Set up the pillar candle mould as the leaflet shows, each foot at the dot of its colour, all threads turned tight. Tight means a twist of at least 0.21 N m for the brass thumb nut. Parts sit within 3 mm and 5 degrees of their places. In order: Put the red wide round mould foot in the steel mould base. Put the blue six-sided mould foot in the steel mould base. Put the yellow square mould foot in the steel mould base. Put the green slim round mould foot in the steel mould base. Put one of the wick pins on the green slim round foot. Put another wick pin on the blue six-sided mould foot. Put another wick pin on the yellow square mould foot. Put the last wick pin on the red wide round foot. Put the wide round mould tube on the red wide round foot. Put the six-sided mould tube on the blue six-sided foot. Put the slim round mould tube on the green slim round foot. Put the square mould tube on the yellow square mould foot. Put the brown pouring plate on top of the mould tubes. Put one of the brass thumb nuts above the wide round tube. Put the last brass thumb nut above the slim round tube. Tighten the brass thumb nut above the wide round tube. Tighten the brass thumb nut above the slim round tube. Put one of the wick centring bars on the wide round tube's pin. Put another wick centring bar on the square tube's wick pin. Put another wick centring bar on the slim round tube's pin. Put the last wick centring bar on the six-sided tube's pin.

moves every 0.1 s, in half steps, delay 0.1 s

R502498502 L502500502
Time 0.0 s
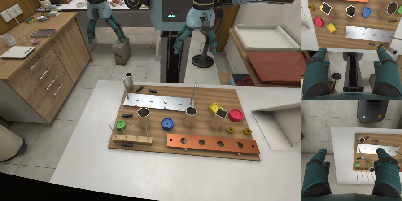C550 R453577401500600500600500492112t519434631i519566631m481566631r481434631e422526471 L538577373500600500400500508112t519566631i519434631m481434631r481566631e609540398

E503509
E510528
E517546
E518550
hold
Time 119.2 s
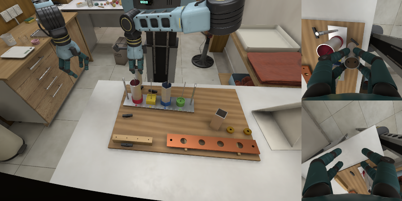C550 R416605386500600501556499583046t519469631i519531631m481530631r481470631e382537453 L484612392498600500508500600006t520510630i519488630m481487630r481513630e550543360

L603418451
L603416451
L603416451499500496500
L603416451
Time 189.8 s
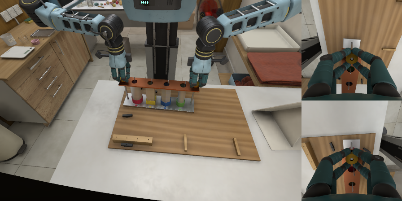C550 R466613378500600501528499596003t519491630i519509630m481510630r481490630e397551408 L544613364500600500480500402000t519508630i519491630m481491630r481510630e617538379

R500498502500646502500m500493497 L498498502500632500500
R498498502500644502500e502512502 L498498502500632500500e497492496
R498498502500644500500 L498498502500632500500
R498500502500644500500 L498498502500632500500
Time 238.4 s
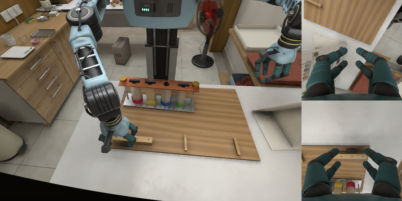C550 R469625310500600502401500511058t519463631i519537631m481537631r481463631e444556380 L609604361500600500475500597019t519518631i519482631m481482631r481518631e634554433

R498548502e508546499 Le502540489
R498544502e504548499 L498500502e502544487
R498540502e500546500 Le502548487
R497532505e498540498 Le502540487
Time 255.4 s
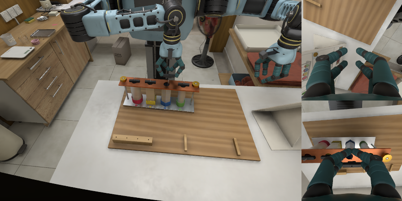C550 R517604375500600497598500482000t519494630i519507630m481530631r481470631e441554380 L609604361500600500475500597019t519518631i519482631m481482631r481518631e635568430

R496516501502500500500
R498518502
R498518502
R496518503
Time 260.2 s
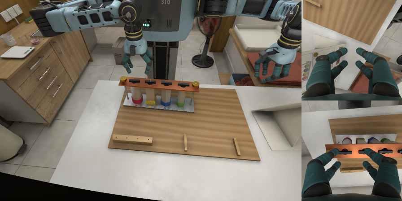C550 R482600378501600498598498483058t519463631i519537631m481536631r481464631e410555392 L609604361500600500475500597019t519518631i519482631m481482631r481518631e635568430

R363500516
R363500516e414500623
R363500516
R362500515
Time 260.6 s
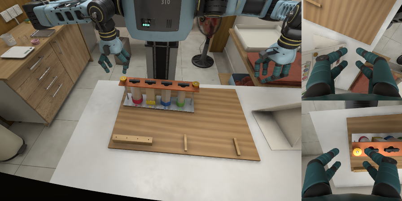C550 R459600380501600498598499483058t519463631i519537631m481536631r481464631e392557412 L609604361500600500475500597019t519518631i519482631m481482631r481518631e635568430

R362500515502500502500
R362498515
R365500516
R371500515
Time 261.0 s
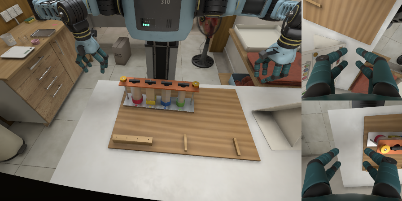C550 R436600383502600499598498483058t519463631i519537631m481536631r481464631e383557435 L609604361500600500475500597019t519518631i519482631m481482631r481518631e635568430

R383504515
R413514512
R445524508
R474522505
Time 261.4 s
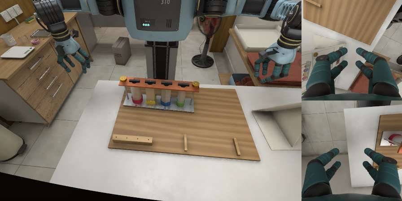C550 R417601385501600499598498483058t519463631i519537631m481536631r481464631e382557452 L609604361500600500475500597019t519518631i519482631m481482631r481518631e635568430

R491514504
R498504502500500502500
hold
hold
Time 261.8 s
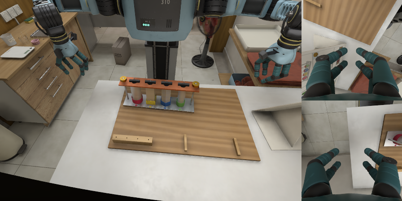C550 R415604385500600499599499483058t519463631i519537631m481536631r481464631e382557454 L609604361500600500475500597019t519518631i519482631m481482631r481518631e635568430

hold
hold
hold
hold
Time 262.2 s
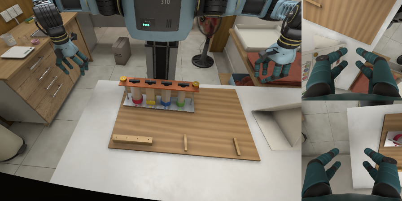C550 R415604385500600500598500483058t519463631i519537631m481536631r481464631e382557454 L609604361500600500475500597019t519518631i519482631m481482631r481518631e635568430

hold
hold
hold
hold
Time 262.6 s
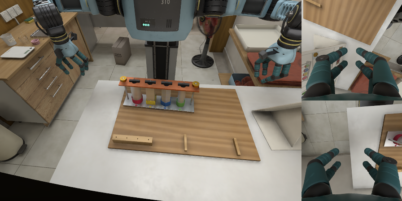C550 R415604385500600500599500483058t519463631i519537631m481536631r481464631e382557454 L609604361500600500475500597019t519518631i519482631m481482631r481518631e635568430

done
